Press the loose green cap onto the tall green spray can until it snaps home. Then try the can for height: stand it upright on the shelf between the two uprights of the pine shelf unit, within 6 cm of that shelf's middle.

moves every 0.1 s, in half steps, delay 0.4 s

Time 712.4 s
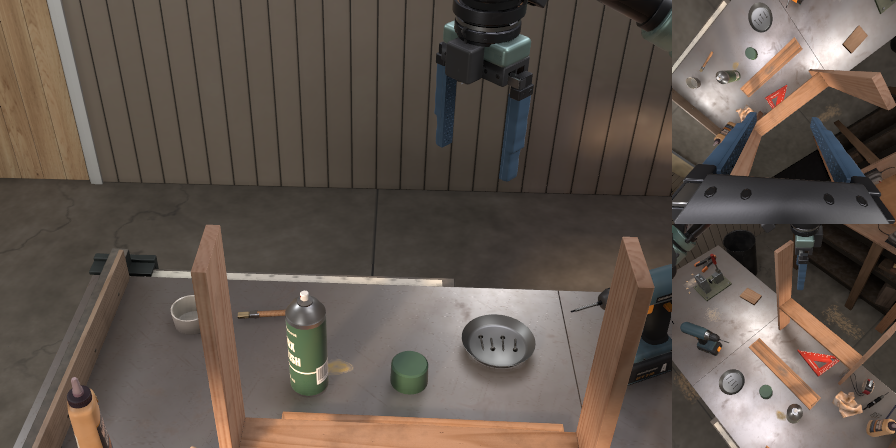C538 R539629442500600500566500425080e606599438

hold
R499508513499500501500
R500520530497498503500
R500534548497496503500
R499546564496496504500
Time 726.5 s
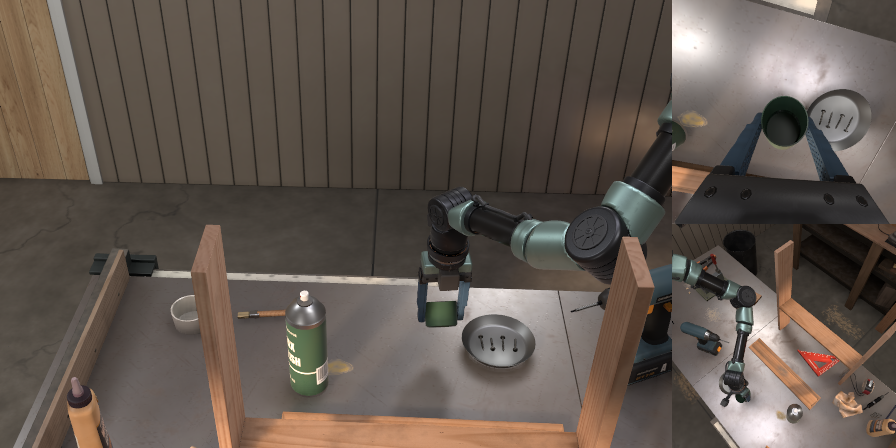C538 R545768521499600499600501506057e586677464

R495506458463502499500e468492544
R495512461462502498500
R495520466462502498500
R497524476463502499500
R499528483463500499500
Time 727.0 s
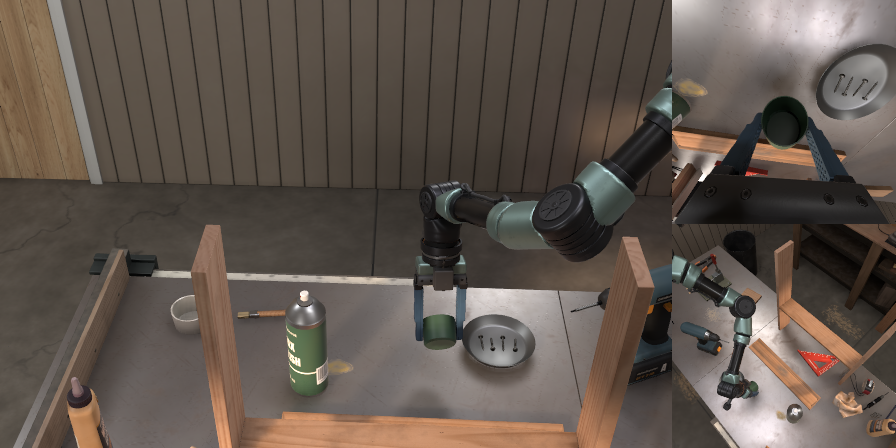C538 R543768509500593464600501503057e577674474

R498528490466500499500
R501526496477500498500
R501520499490500499500
R500512500
hold
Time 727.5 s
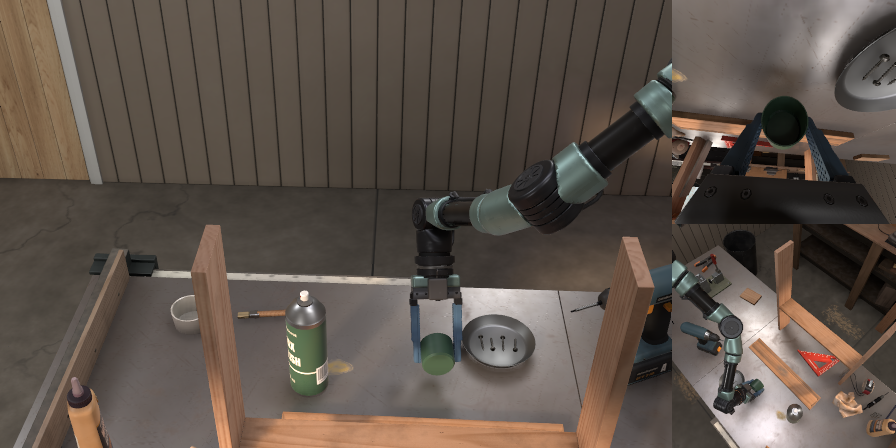C538 R542775503502575434600500502057e574680497

R500500500501502501500
R500500500
hold
R499500499500500500523
hold
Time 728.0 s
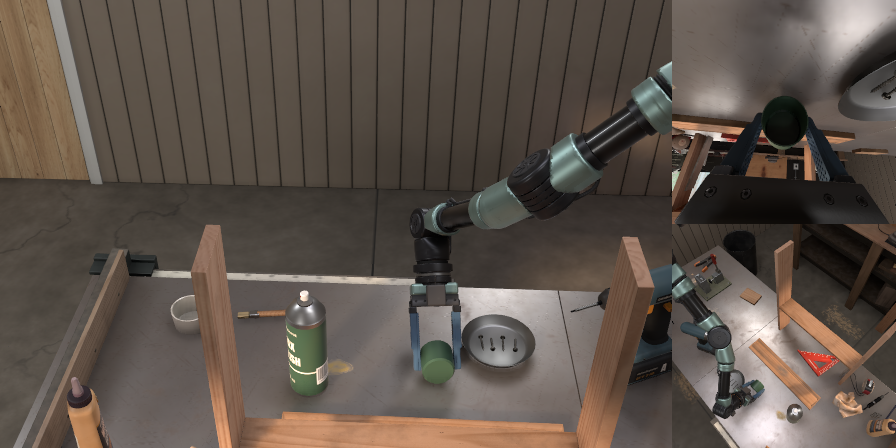C538 R542778503502572431600500502057e576681503

hold
hold
hold
R501500501507500501500
R500502503518500500500
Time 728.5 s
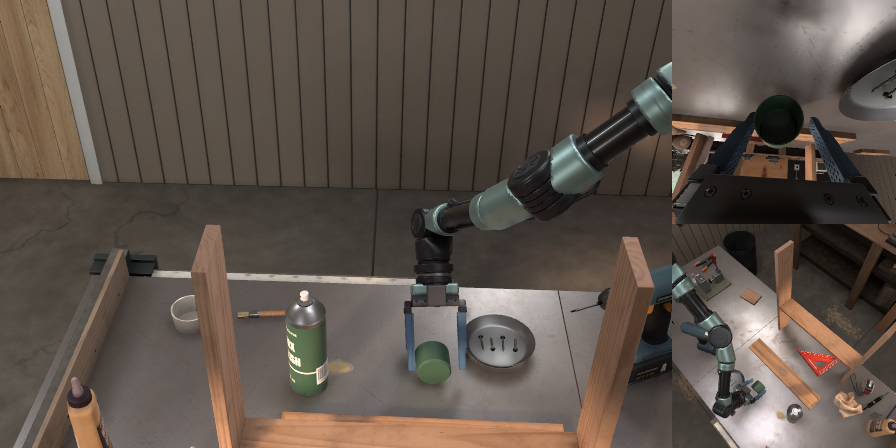C538 R542778502501572431600500502080e576681502

R499504501528500501500e496488427
R500504500534500501500
R501502501538498499500
R500502503538498499500
R500504503537500501500
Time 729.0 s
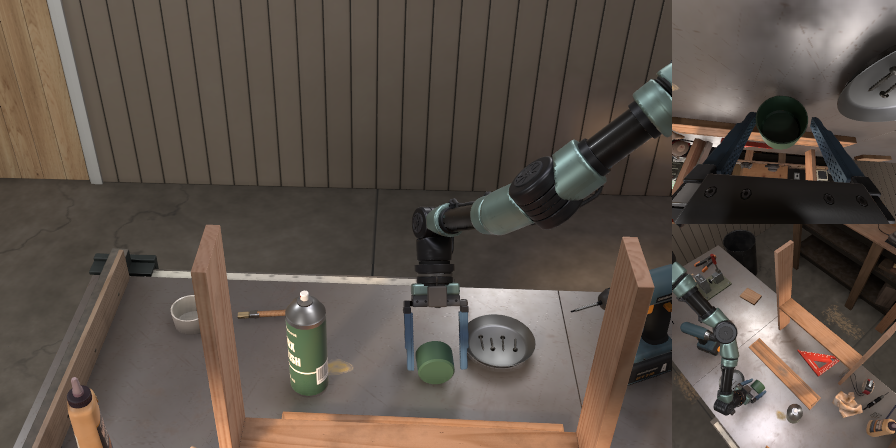C538 R542778503501580441600500501080e575680493

R500504503538500502500e530490430
R500502503540500501500
R500500503538500499500
R500500503538500499500
R500502506540500501500
